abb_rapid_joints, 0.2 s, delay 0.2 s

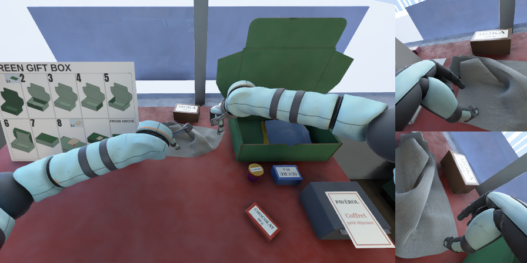R joints 99 43 -87 75 87 -54 55, 676 -66 838, -1 0 -100, 92 40 -1, 22, tips 13 16 104, 13 64 106, 6 37 62. L joints 71 42 -55 107 60 -105 148, 603 77 839, 26 -38 -89, -82 -58 1, 22, tips 13 -15 104, 13 -64 105, 5 -37 63. Torso joints 155. Base. Head 0 30. Camera 213 0 1270, 72 0 -70, 0 -100 0
T_ROB_R: MoveAbsJ [99.3,42.9,-87.3,75.2,87.0,-53.7,55.1], vmax, fine, tool0;
T_ROB_R: g_MoveTo 22.3;
T_ROB_R: Set_thumb [12.5,15.5,104.3];
T_ROB_R: Set_index [13.0,63.9,105.7];
T_ROB_R: Set_middle [5.7,37.0,62.5];
T_ROB_L: MoveAbsJ [70.6,42.2,-55.3,106.9,60.3,-105.1,148.4], vmax, fine, tool0;
T_ROB_L: g_MoveTo 22.5;
T_ROB_L: Set_thumb [12.9,-15.1,104.1];
T_ROB_L: Set_index [13.2,-63.6,105.4];
T_ROB_L: Set_middle [4.8,-36.7,62.5];
Set_torso [155.2];
Set_base [0.0,0.0,0.0];
Set_head [-0.1,30.0];

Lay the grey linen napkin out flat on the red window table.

T_ROB_R: MoveAbsJ [98.8,42.7,-87.4,75.3,86.2,-53.3,55.5], vmax, fine, tool0;
T_ROB_R: g_MoveTo 22.5;
T_ROB_R: Set_thumb [12.7,15.3,104.3];
T_ROB_R: Set_index [13.1,64.0,105.7];
T_ROB_R: Set_middle [5.7,36.6,61.7];
T_ROB_L: MoveAbsJ [69.9,42.1,-55.4,106.5,59.3,-104.1,147.7], vmax, fine, tool0;
T_ROB_L: g_MoveTo 22.6;
T_ROB_L: Set_thumb [13.0,-14.8,104.1];
T_ROB_L: Set_middle [4.7,-36.7,62.6];
